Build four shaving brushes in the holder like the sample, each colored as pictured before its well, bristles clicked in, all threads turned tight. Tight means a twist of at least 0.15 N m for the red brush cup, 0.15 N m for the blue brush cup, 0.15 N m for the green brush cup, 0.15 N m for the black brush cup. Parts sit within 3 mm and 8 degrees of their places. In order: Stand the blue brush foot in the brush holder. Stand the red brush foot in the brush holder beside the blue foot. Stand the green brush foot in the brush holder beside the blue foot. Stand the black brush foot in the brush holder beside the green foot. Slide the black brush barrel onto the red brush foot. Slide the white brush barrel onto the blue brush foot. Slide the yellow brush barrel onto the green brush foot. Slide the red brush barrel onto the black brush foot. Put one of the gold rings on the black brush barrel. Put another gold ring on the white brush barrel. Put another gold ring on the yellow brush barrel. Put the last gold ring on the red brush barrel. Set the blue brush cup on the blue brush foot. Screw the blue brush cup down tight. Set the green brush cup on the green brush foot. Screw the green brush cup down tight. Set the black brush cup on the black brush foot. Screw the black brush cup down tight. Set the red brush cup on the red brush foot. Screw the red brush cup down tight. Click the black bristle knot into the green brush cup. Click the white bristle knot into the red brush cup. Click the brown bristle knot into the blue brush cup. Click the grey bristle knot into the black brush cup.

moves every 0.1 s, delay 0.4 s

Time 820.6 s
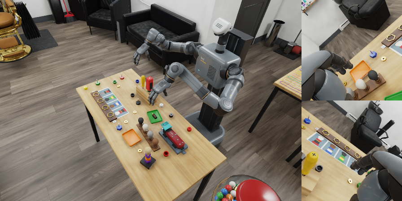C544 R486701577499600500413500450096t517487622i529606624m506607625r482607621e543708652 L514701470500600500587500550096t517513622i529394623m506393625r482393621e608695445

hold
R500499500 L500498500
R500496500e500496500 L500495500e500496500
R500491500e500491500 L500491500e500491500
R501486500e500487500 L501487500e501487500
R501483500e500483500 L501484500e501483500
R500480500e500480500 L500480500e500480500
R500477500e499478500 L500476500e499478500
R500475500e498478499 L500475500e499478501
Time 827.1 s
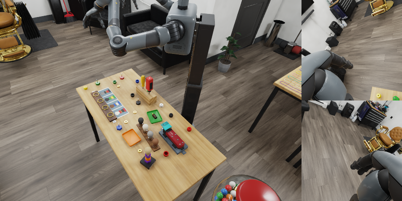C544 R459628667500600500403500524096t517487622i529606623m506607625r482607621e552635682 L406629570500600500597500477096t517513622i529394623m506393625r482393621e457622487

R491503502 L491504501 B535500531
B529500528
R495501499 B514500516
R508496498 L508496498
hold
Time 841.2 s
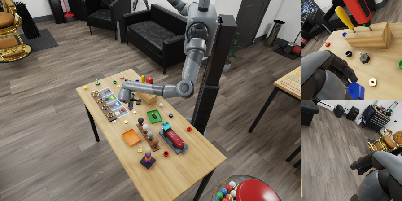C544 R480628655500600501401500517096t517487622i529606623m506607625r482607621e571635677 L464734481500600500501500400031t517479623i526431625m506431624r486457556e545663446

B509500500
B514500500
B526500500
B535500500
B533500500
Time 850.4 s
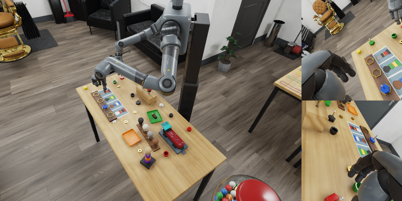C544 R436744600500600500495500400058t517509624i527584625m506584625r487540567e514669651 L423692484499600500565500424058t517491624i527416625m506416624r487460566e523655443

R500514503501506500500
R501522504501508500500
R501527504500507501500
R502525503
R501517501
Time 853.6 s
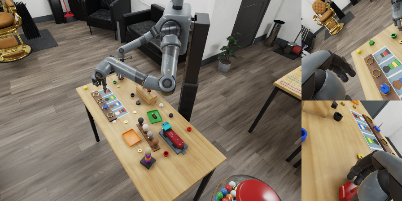C544 R437759602500600500487500401045t517515624i526576625m506576625r487540567e514672645 L424692484499600500565500424058t517491624i527416625m506416624r487460566e523655443

Rt499500500i500499500m500495500
Rt501506499i500497499m500498499r500500499
Rt502513497i500495498m500496498r500500497
Rt502518496i499492498m500494497
Rr500500497
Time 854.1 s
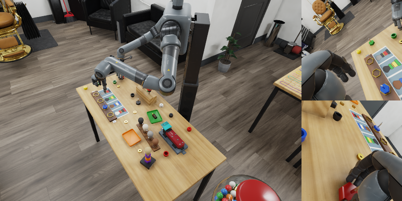C544 R437759602500600500486500401033t517519624i526569625m506570625r487540567e514672645 L424692484499600500565500424058t517491624i527416625m506416624r487460566e523655443

R501498501500501501500i499491498m500492498r500500497
R505489506r500500497
R510480515500502500500r500500497
R520480530500504499500
R529485544500506500500t501516497r500500497
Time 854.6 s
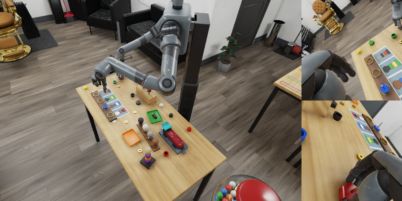C544 R437759602500600500486500401031t517521623i526569625m506569624r487540564e514672645 L424692484499600500565500424058t517491624i527416625m506416624r487460566e523655443

R534489551500507500500
R535490553499507500500
R534490552499507500500r500501499
R532491550500506499500
R526493540500505499500
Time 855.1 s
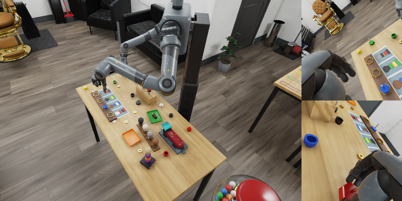C544 R445751614500600501480501402031t517521623i525569625m506569625r487540560e527670657 L423692484500600500565500424058t517491624i527416625m506416624r487460566e523655443

R518495529500504500500r500501499
R509497515
R503499505
hold
hold
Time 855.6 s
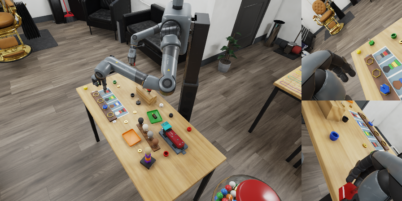C544 R462746640500600500468500405031t517521623i525568625m506569625r487541558e547661670 L424692484499600500565500424058t517491624i527416625m506416624r487460566e523655443

B500500501
B497500508
B492500520
R500499499 B486500536
L503499497 B481499550
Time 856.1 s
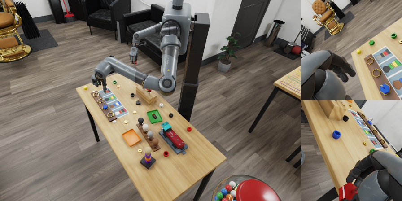C544 R465745644499600500466500406031t517521623i525568625m506569625r487542557e550659671 L423692484500600500565500424058t517491624i527416625m506416624r487460566e523655443

B476499562
R501499498 B473498568
L502499500 B471498572
B471498574
L500500501 B472498572
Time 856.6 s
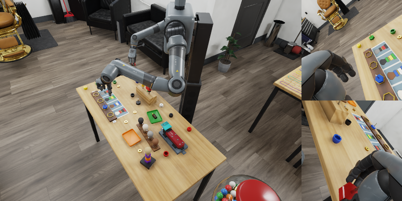C544 R461746635500600500475500403031t517521623i525568625m506569625r487542557e544659669 L436692471500600499572500430058t517491624i527416625m506416624r487460566e539655440

B474498567
B476498559
B480499548
B485499535
L498500502 B491499522
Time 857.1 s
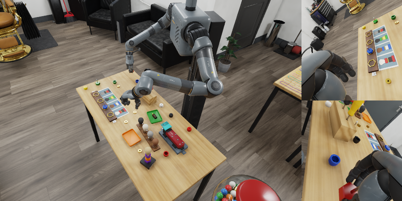C544 R459745607499600500502500400031t517521623i525568625m506569625r487542557e529659662 L478692442500600499588500452058t517491624i527416625m506416624r487460566e586655440

R499501502 L497500501 B497500510
L496500500 B503500507
L497501500 B508500516
B512500531
R499500498 L500501498 B516500545
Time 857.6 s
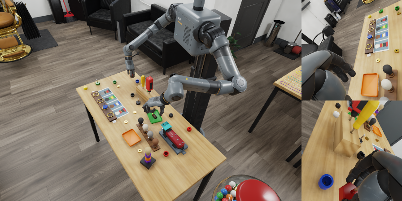C544 R462745589499600500519500402031t517521623i525568625m506569625r487542557e521659655 L508692430499600499594500467058t517491624i527416625m506416624r487460566e614655446

B520501554
L501500498 B525501563
R499500498 B527501569
L500501499 B529502574
R500500499501499500500 B531502579
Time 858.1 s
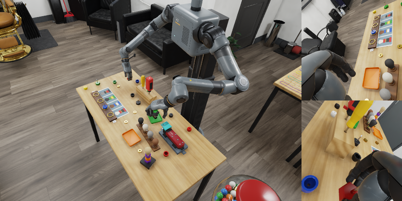C544 R455746578500600499526500403031t517521623i525568625m506569625r487542557e510659648 L513692423500600499597500474058t517491624i527416625m506416624r487460566e618655446

B532502580
B531502579
B530502578
B529502575
B527502569
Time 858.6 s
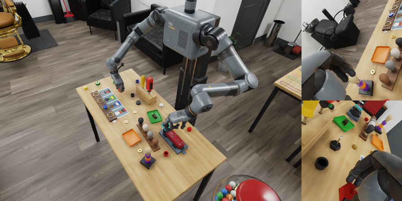C544 R441746537500600500551500414031t517521623i525568625m506569625r487542557e476659619 L537692403500600499600500500058t517491624i527416625m506416624r487460566e633655452

B525502561
L500499501 B521502552
R500499501 B517501540
R500499502 B512501529
R500499503499501500500 L499499502 B507501517
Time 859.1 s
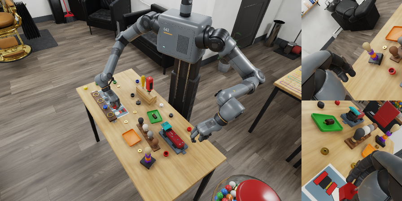C544 R438746495499600500571501429031t517521623i525568625m506569625r487542557e449659579 L565692389500600499597500525058t517491624i527416625m506416624r487460566e646655462

R499500503 L498499502
hold
R500499501 L500499501
hold
hold
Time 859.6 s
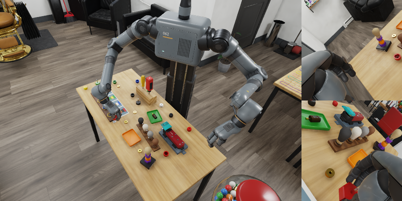C544 R442745467499600500581501442031t517521623i525568625m506569625r487542557e440659557 L585693384500600500591500541058t517491624i527416625m506416624r487460566e652655468

hold
R500500500
hold
hold
hold
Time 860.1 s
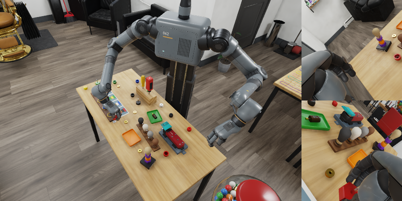C544 R442745468499600500581500441031t517521623i525568625m506569625r487542557e440659557 L584692384500600499591500541058t517491624i527416625m506416624r487460566e651655468

R492500509500505500500 B500500500
R484501520501511500500
R476502531500517499500
R473504535500519500500
R478509528500517500500t503516497m500492497r500501500
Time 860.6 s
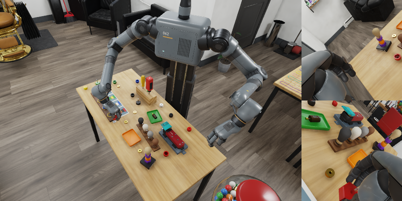C544 R442745468499600500581500441031t517521623i525568625m506569625r487542557e440659557 L584692384500600499591500541058t517491624i527416625m506416624r487460566e651655468

R486513517500512500500
R494509507500506500500
hold
R500500499
hold
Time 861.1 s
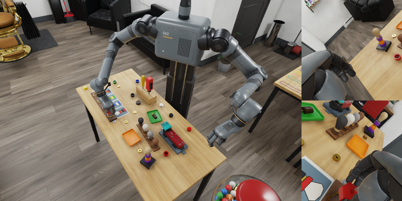C544 R430748483500600500561500421031t517521623i525568625m506569625r487542557e443654570 L584692384500600499591500541058t517491624i527416625m506416624r487460566e651655468

R500500501
R501501500502499502500t500516497
R501503500504498503500
R501504499505497504500
R501505499506498504500
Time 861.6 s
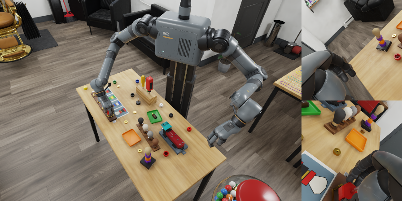C544 R428750484500600500557500418031t518521624i525569625m506568624r486543557e444655571 L584692384500600499591500541058t517491624i527416625m506416624r487460566e651655468

R501505500505499504500
R501505500
R501505500501500501500
R501504499
R502501498499500499500
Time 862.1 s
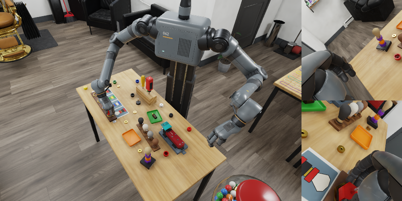C544 R429752484495600507559509420031t517521624i525568625m506568624r486543557e442655568 L584692384500600499591500541058t517491624i527416625m506416624r487460566e651655468

R501500499497500498500
R500501500495500496500
R499502502494500495500
R498502503494500496500
R498503502496500497500
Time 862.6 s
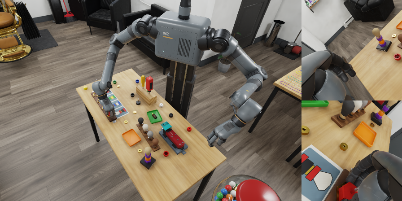C544 R429754484493599509560512420031t517521624i525568625m506568624r486543557e442656567 L584692384500600499591500541058t517491624i527416625m506416624r487460566e651655468

R499504501499500499500
hold
hold
Rt501515497i500493499m500494498
Rt500507499i500497499m500497499
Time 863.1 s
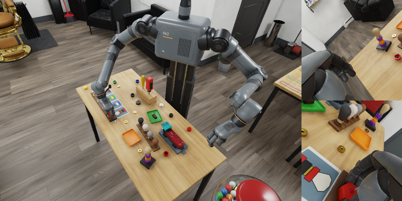C544 R429755484500600500560500420031t517521624i525568625m506568624r486543557e444658568 L584692384500600499591500541058t517491624i527416625m506416624r487460566e651655468

R499502501501499500500t500499500i500501500m500500501
Rm500501500
Rt500498500i500501500m500502500
R500499501t500498500i500502500m500503500
R500486501t500496500i500504500m500505501
R499471502500502500500t500492500i501511500m500511501r500498504
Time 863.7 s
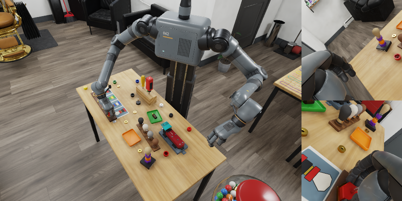C544 R429755484500600500561500420032t517520624i526569625m506568624r486543557e444658568 L584692384500600499591500541058t517491624i527416625m506416624r487460566e651655468

R494462513500507500500t500491500i501512500m500513501r500498506
R488462526500513500500t500494500r500498507e498463533
R482475540500518500500r500499506
R477489551500521499500r500500504
R474498556500522499500
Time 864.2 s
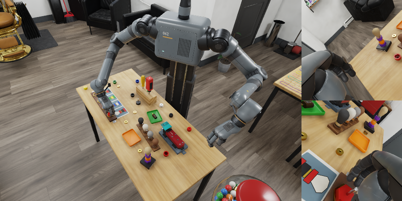C544 R429749485500600500560500420043t517515624i526575625m506574624r487542557e443654571 L584692384500600499591500541058t517491624i527416625m506416624r487460566e651655468

R473500557500522500500
R474500557500522500500
R474500556500522500500
R474500557501522501500e521492518
R474500556501522501500e519493515
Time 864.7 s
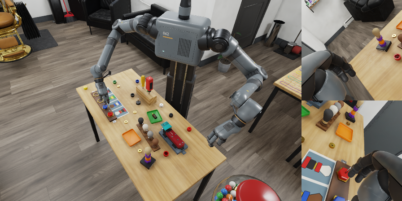C544 R420738504500600500535500406058t517509624i527584625m506584625r487540566e448638589 L584692384500600499591500541058t517491624i527416625m506416624r487460566e651655468

R474500556501522500500e518497512
R474500556500522500500e516501509
R474500555500522500500
R474501556501522501500
R475504554501521501500
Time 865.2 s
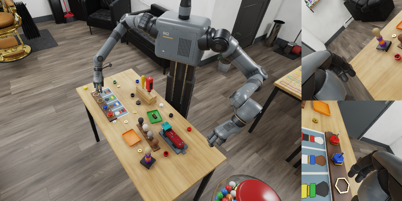C544 R404738537500600500489500401058t517509624i527584625m506584625r487540566e460633601 L584692384500600499591500541058t517491624i527416625m506416624r487460566e651655468

R476508552500520500500
R482513538500517500500
R489517524501513500500e496510494
R495512510e496505496
R498504502e498502498
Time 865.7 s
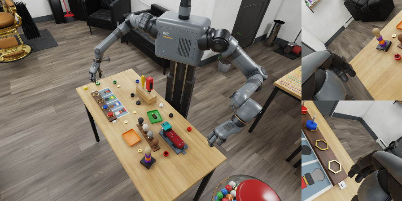C544 R392738565500600500454500411058t517509624i527584625m506584625r487540566e468636604 L584692384500600499591500541058t517491624i527416625m506416624r487460566e651655468

R501501499500500501500e500499500
R501500499e500500500
Re500501500
hold
R500501500500501500500t500502500i500497500m500497500
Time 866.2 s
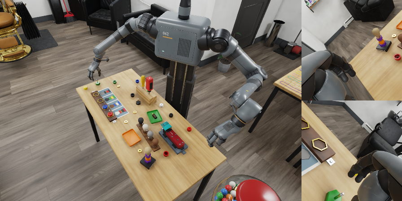C544 R385744579501600500435501424058t517509624i527584625m506584625r487540566e467641602 L584692384500600499591500541058t517491624i527416625m506416624r487460566e651655468

R501506499500507500500t500504500i500495500m500495500
R502514499500514500500t500505500m500495500
R502523500501516500500i500496500m500496500
R502528500501514500500t500499500i500499500m500499500
R500525500500508500500t500504499i500497499m500497499
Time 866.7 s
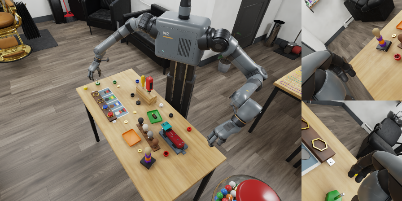C544 R385745579500600500435500424058t517509624i527584625m506584625r487540566e468641602 L584692384500600499591500541058t517491624i527416625m506416624r487460566e651655468

R500519500t500501500i500499500m500499500
R500510500t500503500i500498500m500498500
Ri500501500m500501500
Ri500501500
Rm500501500
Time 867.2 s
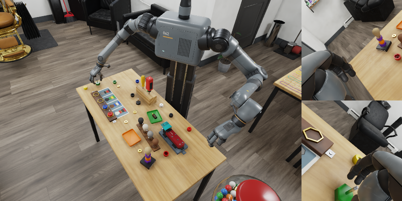C544 R386756579500600500419500442048t517513624i526578625m506578625r487540566e465644599 L584692384500600499591500541058t517491624i527416625m506416624r487460566e651655468

R500501500t500503500i500497500m500497500
R501502500500499500500t500505500i500495500m500495500
R501502500500498501500m500495500
Rt500505500i500495500m500495500
R501500500500500500500t500504500i500496500m500495500
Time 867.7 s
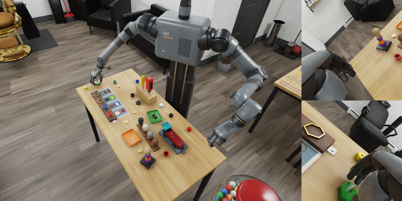C544 R386759579500600500419500442045t517516624i526577625m506578625r487540566e466647598 L584692384500600499591500541058t517491624i527416625m506416624r487460566e651655468

R500500499500501500500t500504500i500496500m500495500
R500500500500501500500t500503499i500499500m500499499
Rt500510498i500497499m500497498r500500498
Rt501516497i500494499m500495498r500500497
Rt501516496i499493498m500493498
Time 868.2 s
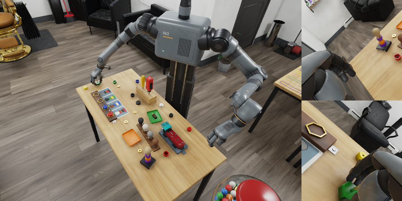C544 R386759579500600500420500441033t517521624i526571625m506571625r487540566e467648597 L584692384500600499591500541058t517491624i527416625m506416624r487460566e651655468

R500500500500501500500t501516496i499492498m500492498r500500497
Ri499491498r500500497
R500497500500499500500m500491498
R500487499500495500500r500500497
R501475497500490500500
